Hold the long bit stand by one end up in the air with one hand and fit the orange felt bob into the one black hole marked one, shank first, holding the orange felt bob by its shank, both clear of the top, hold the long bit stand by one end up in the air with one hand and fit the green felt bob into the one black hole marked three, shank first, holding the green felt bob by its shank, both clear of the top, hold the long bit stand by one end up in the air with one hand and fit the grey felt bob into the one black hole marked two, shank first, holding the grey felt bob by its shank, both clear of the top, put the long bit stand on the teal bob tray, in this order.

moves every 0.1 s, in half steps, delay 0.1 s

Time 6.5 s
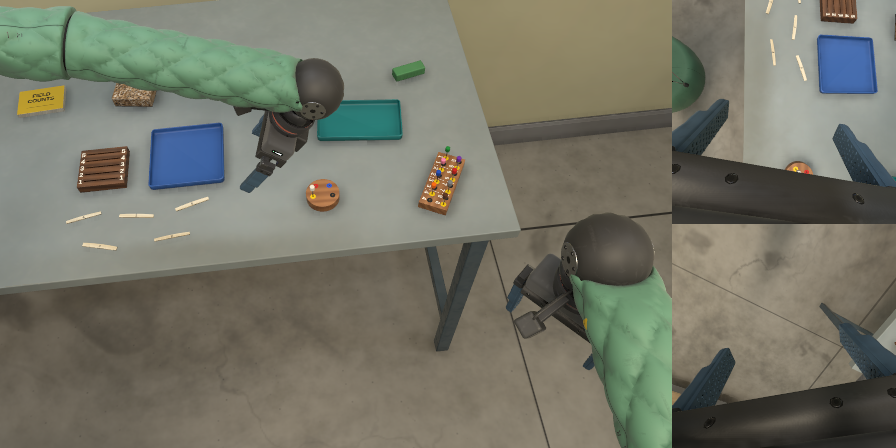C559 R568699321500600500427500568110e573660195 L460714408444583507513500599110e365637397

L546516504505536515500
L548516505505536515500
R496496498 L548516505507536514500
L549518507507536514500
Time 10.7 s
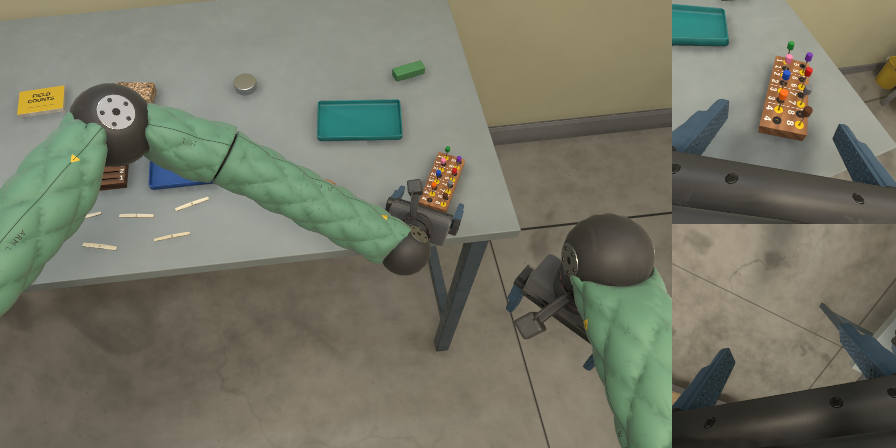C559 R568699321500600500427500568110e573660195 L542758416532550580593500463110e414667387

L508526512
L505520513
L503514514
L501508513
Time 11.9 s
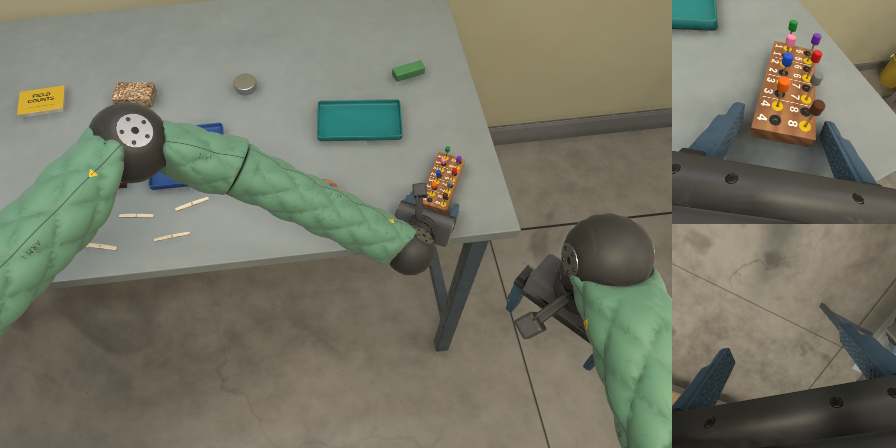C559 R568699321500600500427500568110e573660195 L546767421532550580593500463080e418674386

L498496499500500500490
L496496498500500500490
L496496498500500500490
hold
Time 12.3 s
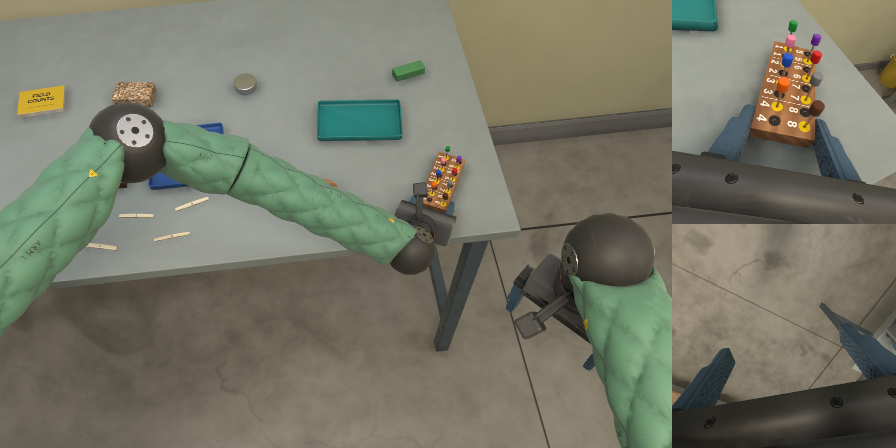C559 R568699321500600500427500568110e573660195 L546767421532550580593500463060e418674386

hold
hold
hold
hold
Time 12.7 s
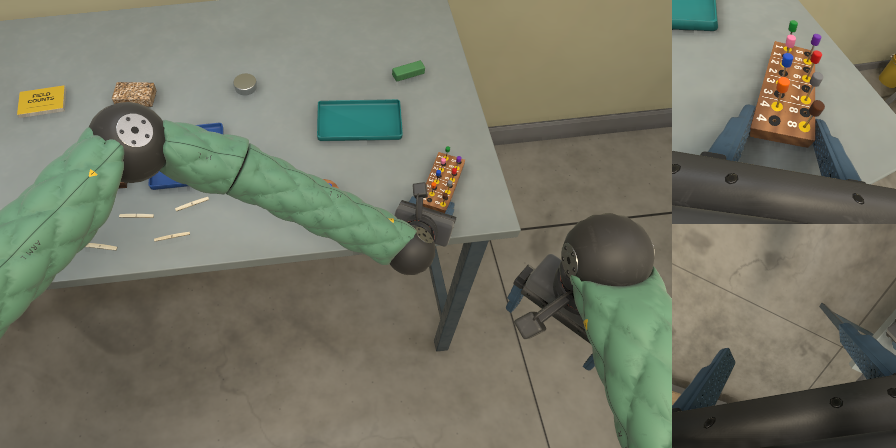C559 R568699321500600500427500568110e573660195 L546767421532550580593501463060e418674386

hold
L498496499
hold
hold
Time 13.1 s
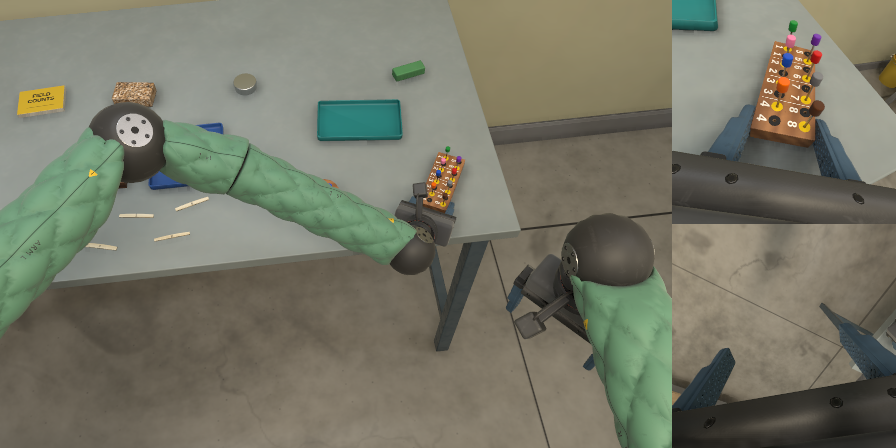C559 R568699321500600500427500568110e573660195 L546767421532550580593501463060e418674386

hold
R489500506499502502500 L496486498
R480504518497506503500 L494474500e509496495
R466510536494512504500 L488456502e498482499
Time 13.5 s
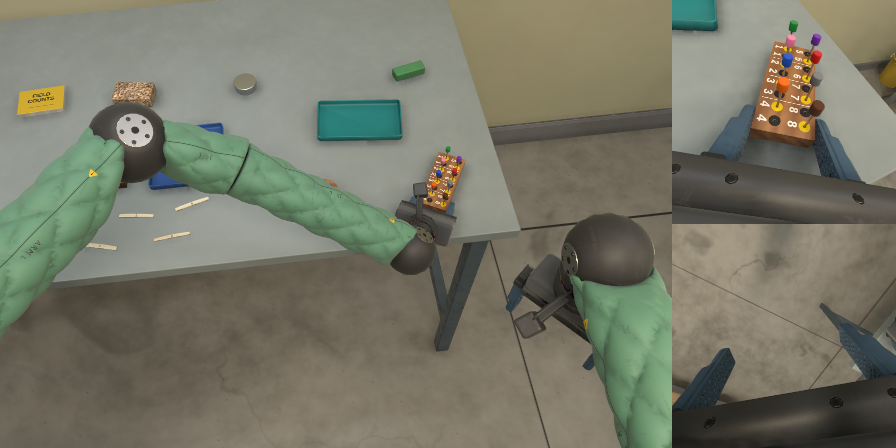C559 R567699322499600500427500569110e573660196 L546766421532550580593501463060e418674386

R453514550493516506500 L481446503501504498500e487476505
R452518554493516506500 L479448504501516498500
R461514549495514507500 L479456504500530500500
R466510546495512507500 L477462503500536500500
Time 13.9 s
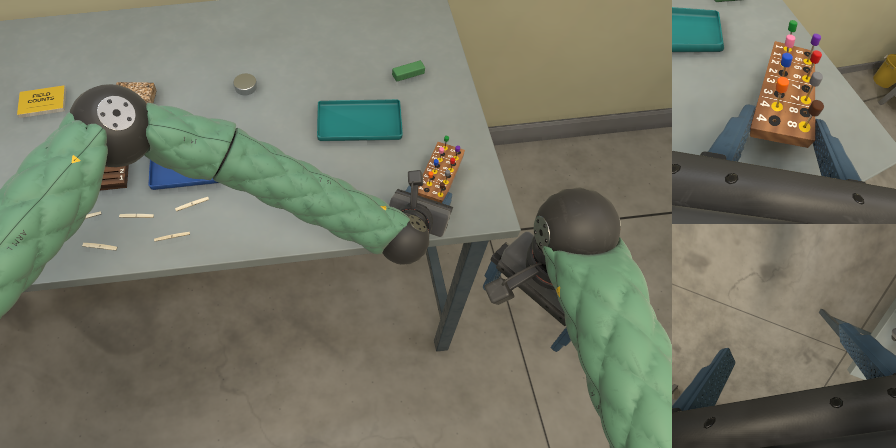C559 R561702330496600496434500575110e572661208 L543758421534550579592500460060e412666389

R467510545495512507500 L474468500500538500500
R466510546494512508500 L472470499501538498500
R468510547494512508500e482510570 L470472500501540498500
R468510552494512508500 L464474503500540500500
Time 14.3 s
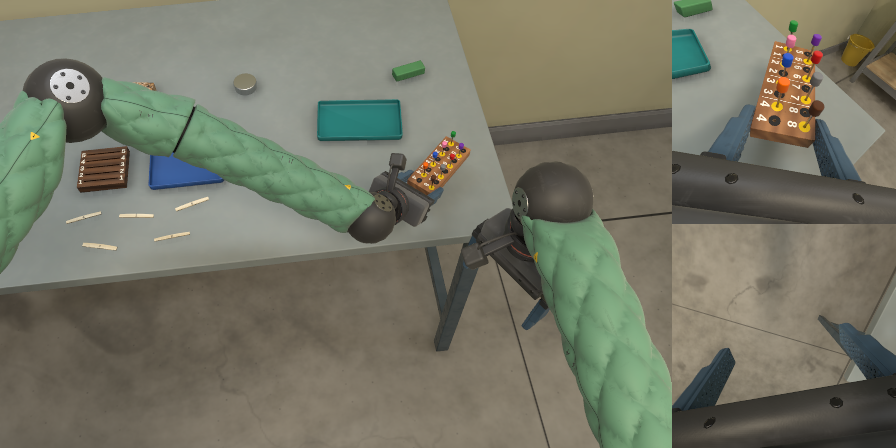C559 R553705341489599492442500581110e570663219 L538751422556550566577500436060e397660395

R468510552495512507500 L462476502500538500500
R466512551494512508500 L460478503500538500500
R468510552496512509500 L458478502500540500500
R468510552496512509500 L454480501500540500500
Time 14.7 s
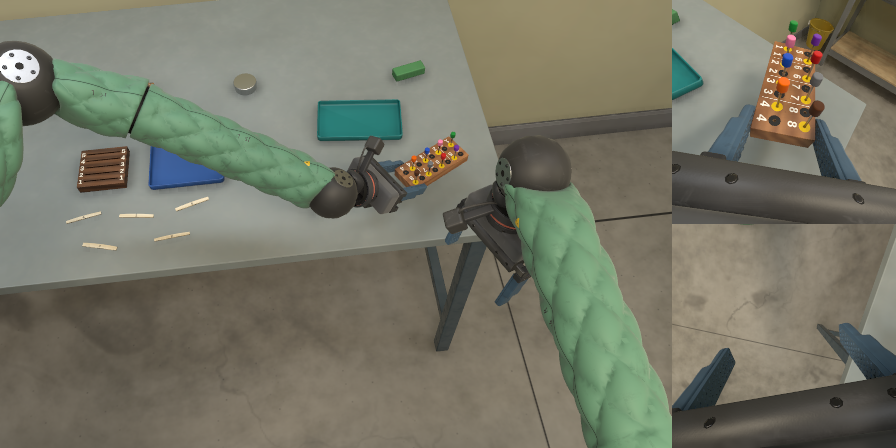C559 R547708352482598489449501586110e566664231 L531746422572550548556500417060e380656399

R467510554496512509500 L452480500501540498500
R467510554496512509500 L452482502501540498500
R467510554495512511460 L449484503500540500500
R470508552495512511460 L449484503500538500500
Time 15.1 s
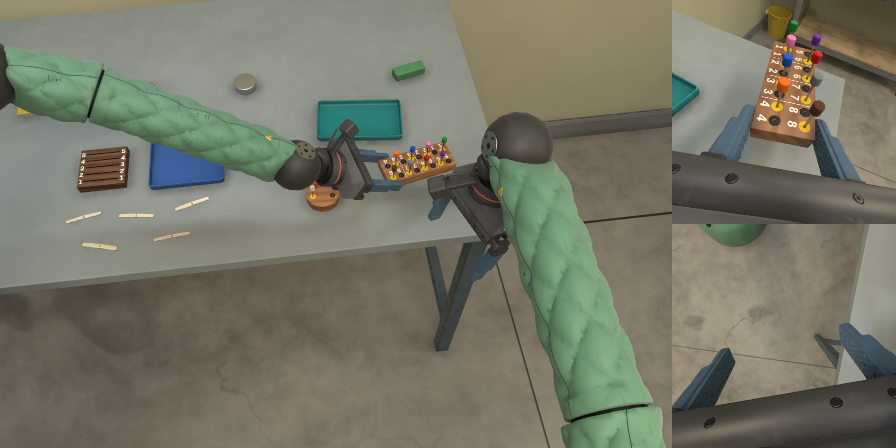C559 R540711364474596487457500590110e561667243 L522743423583550526530500405060e364654401

R468508552495512511460e460518570 L447486502500538500500
R465510555497512512460 L445488501500540500500
R465510553497512512460 L445488503500538500500
R465510553497512512460 L445488503500538500500
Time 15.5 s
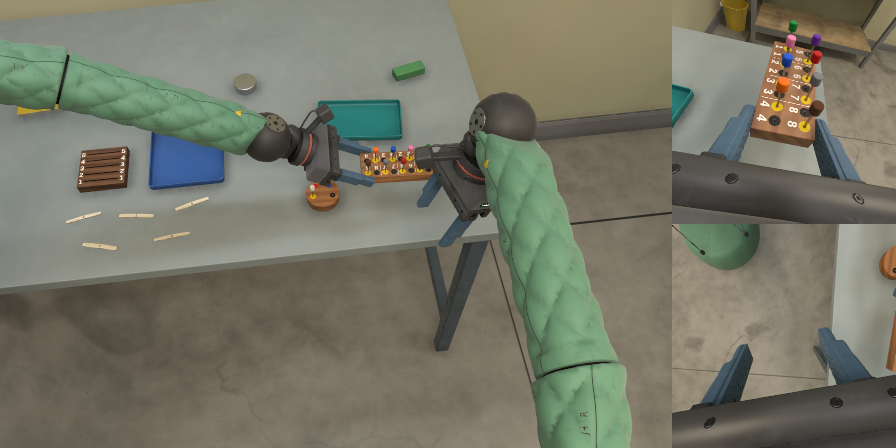C559 R534713375465593487465500594070e555670255 L511741424586550502502500400060e353650401

R465508553497512514460 L445490503500538500500
R463510552497512514464 L445490501500540500500e484534507
R462512551497512514500 L445492503500540500500e479554509
R460508550497512514500 L442494504500540500500e483564510
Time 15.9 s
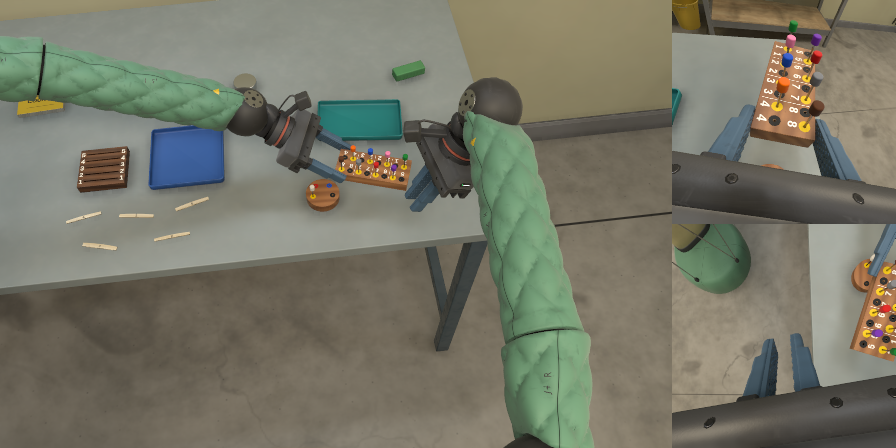C559 R526716387455589487473500596007e548674266 L499739425584550478475500403060e346651401

R461508549498512514500 L442494504500538500500e485568509
R459508548498512514500 L445492503501538498500e499556508
R458510545498512514500 L445496503500538500500e517540507
R458506545498512514500 L448494505500538500500e530528506
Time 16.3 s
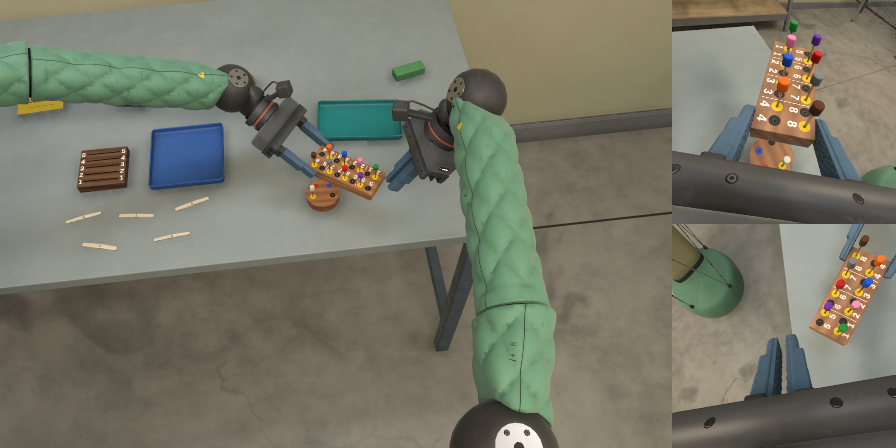C559 R518719399445583489481500598007e540678276 L487739426574550456449500414060e338661402

R458508543499512517500 L448496505500540500500e539524505
R455508542499512517500 L451496504500538500500
R452508539499512517500 L453496504500538500500
R450506538499512517500 L453496504500540500500
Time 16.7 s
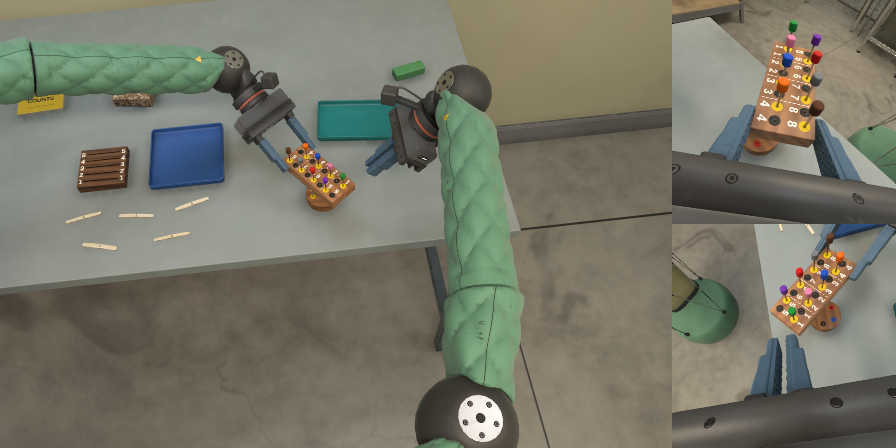C559 R509721409435576493490500599007e531683285 L476739427559550437427500431060e340663403

R451508536499512517500 L455498503498540499500
R450508533499512517500 L460498503498538499500e565524505
R446508532499514517500 L462498504500540500500e572520504
R446506527501514518500 L465496505502538501500
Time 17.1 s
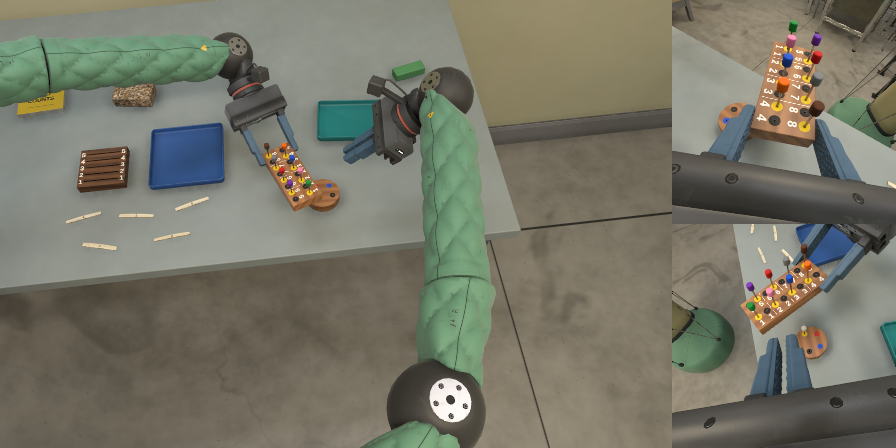C559 R499723418426567499498500600007e524688291 L467739429540550423411500454060e346665403

R444506525503512519500 L467496506499538502500
R443504522503512519500 L472496504499538502500
R439508522501512518500 L474496505500540500500
R441508517500510515500 L479498504500540500500e590526496
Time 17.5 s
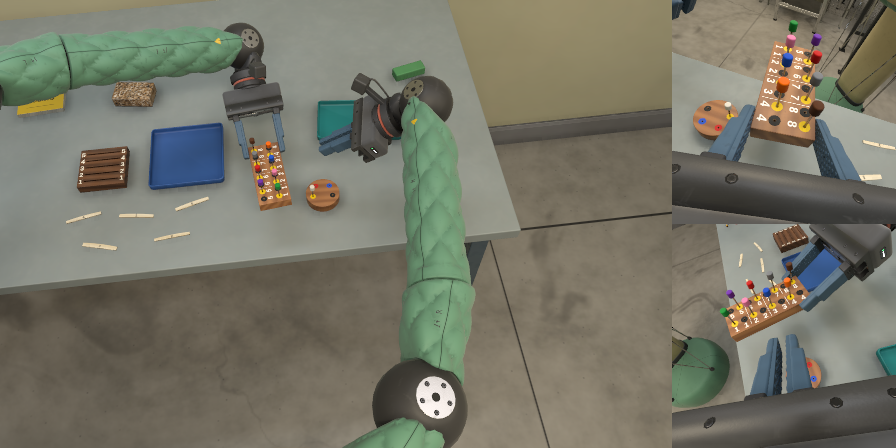C559 R487725424418557506507500600007e520694293 L460739431517550415402500480060e355666403

R436508513502506512500 L482496506500538500500e591524494
R440508508 L490496503500532500500
R441510506 L494494500500524500500
R443514502 L496496498
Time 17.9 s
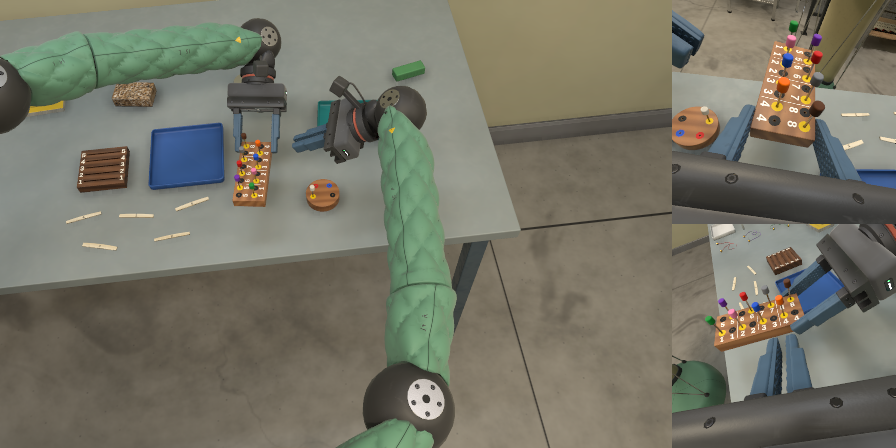C559 R476727428414550510512500599007e517700294 L456739433497550414400500504060e365667403

R445512501 L499496497
R458510502
R472506499
R486502497
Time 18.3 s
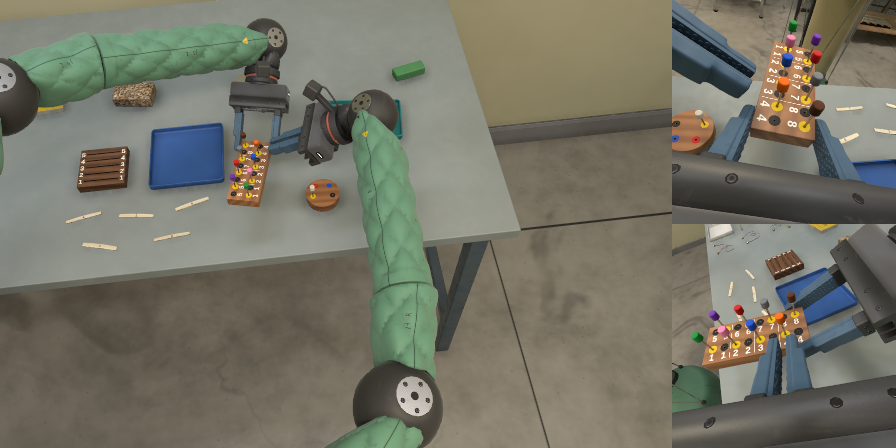C559 R464731430414550510512500599007e514703295 L455739433490550414401500512060e367667402

R495498496
hold
hold
hold
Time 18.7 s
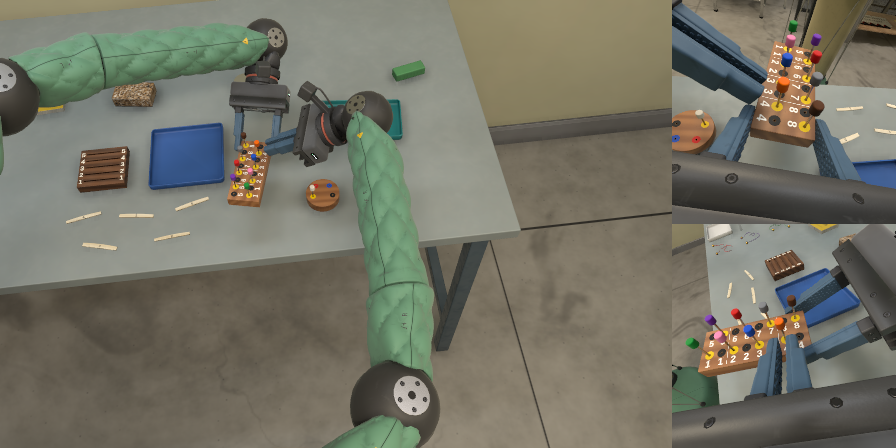C559 R462732430414550511512500599007e514703296 L456739433490550414401500512060e367667402

hold
L502494494
hold
hold
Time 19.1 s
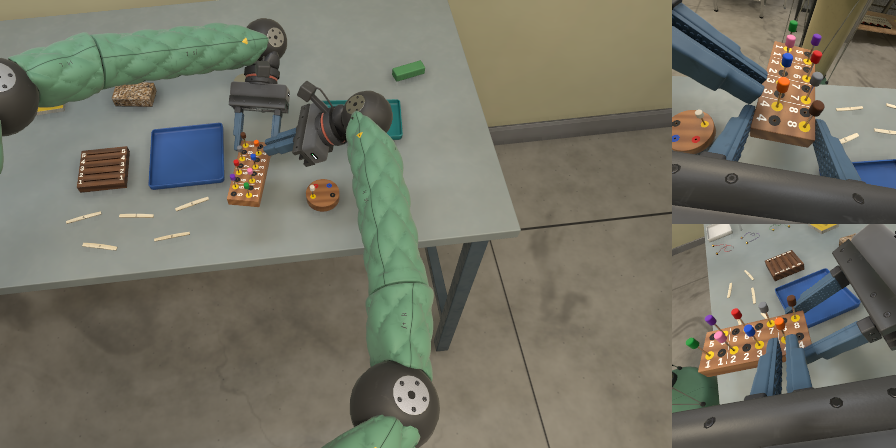C559 R462732430414550511512500599007e514703296 L456739433490550414401500511060e367667402

hold
R493500497
R486502497
R484504498
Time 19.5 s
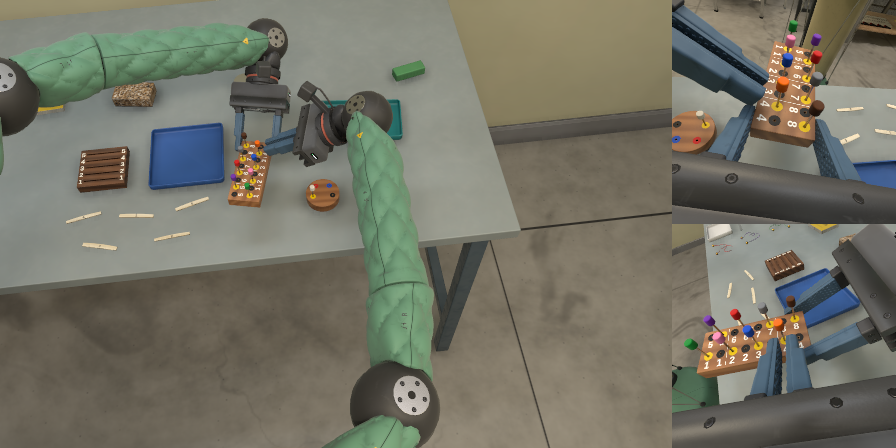C559 R462732430414550511512500599007e513703296 L456739433490550414401500512060e368667402

R486502497
R486502497 L500496496
R490502498
R493500497
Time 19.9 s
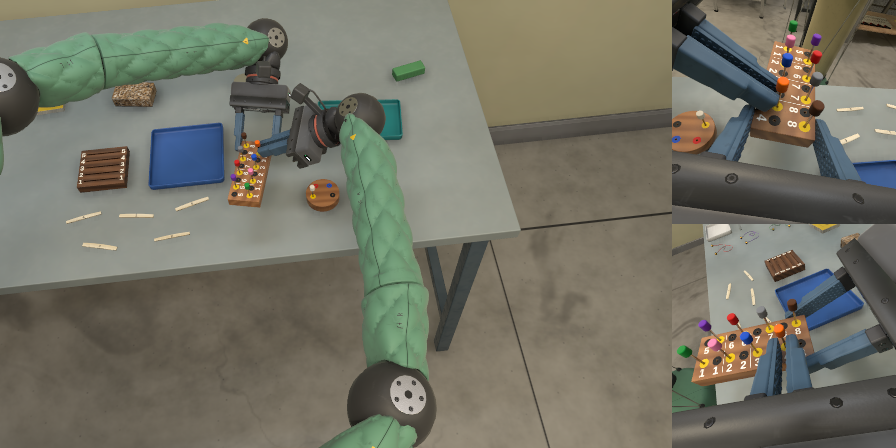C559 R459733430414550511512500599007e513704296 L456739433490550414401500512060e368667402

hold
hold
hold
R502496496503500499497
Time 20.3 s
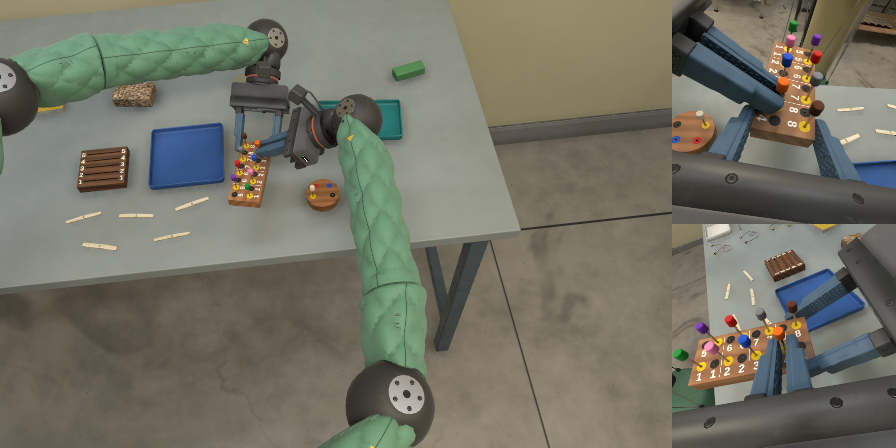C559 R458734430414550511512500599007e512705296 L456739433490550414401500512060e368667402

R502496494
hold
hold
hold
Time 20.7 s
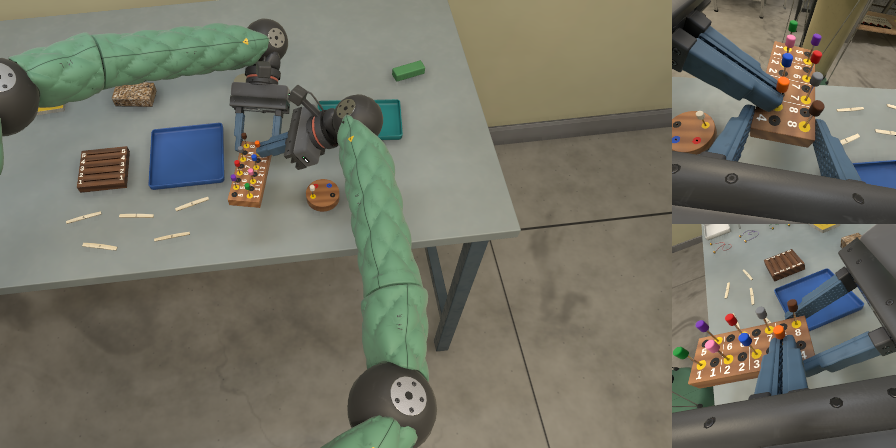C559 R458734430414550511512499599001e513705296 L456739433490550414401500512060e368667402

hold
R500496496500500500497
hold
hold
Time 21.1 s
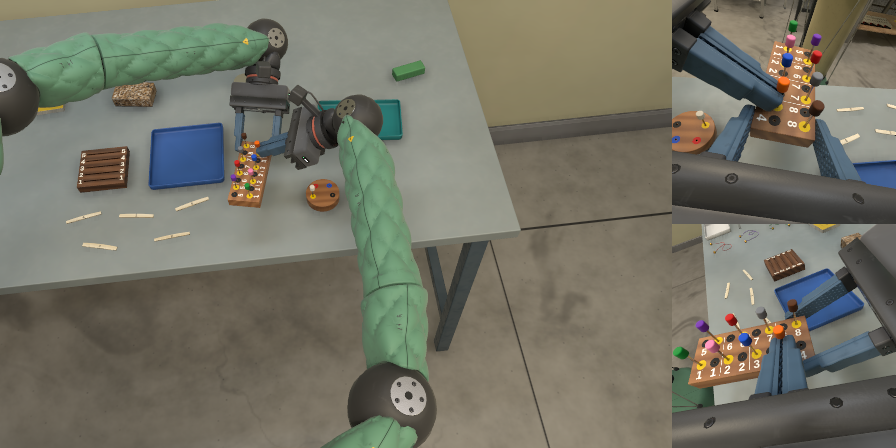C559 R458734430414550511512499599001e513705296 L456739433490550414401500512060e367667402

R500490496500500500505
R499482497
R499474497
R502472496
R511476494
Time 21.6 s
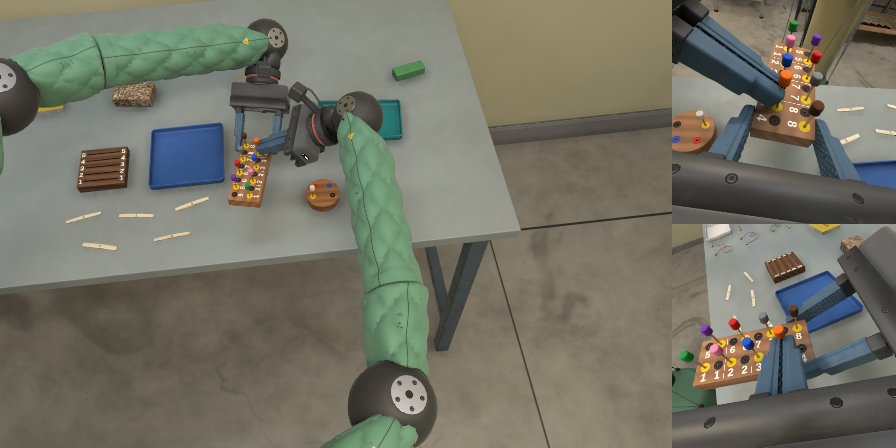C559 R458732430414550511512499599001e513704296 L456739433490550414401500512060e368667402

R519482491
R518488473
R510494454e526510478
R504498439e540518467
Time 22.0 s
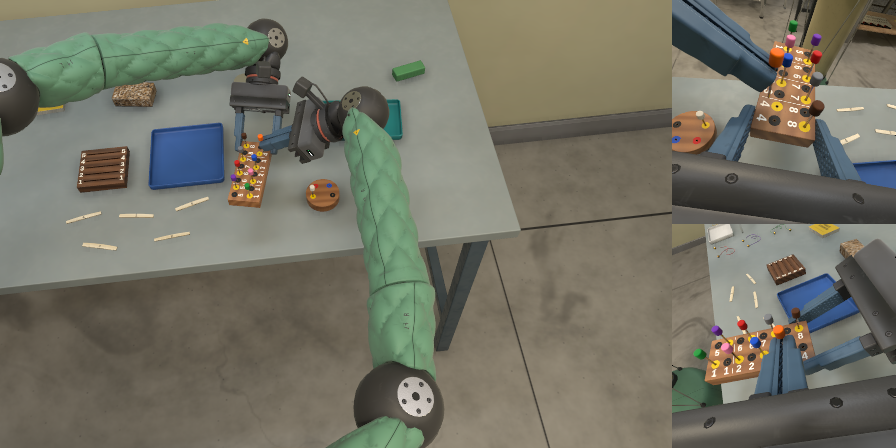C559 R461728428414550511512499599001e516703294 L456739433490550414401500512060e368667402

R497500434e539520464
R492500434
R490500440
R493500454
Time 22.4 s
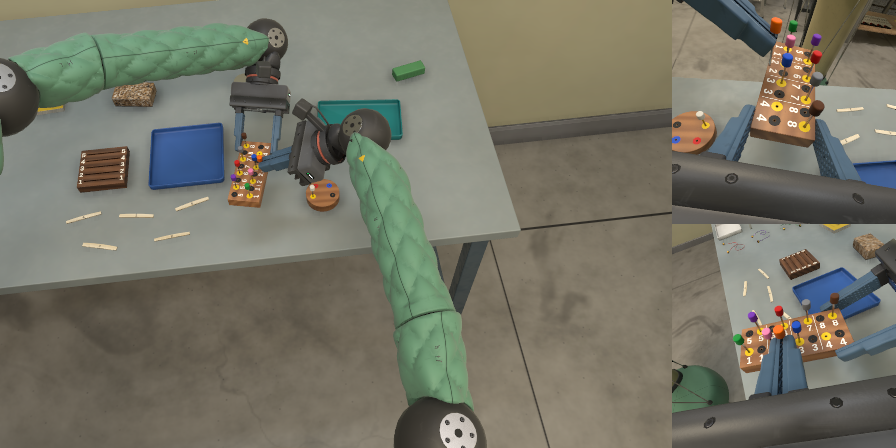C559 R461729416414550511512499599001e529705283 L456739433490551414401500511060e367667402

R495498470 L499496497
R498498484
hold
hold
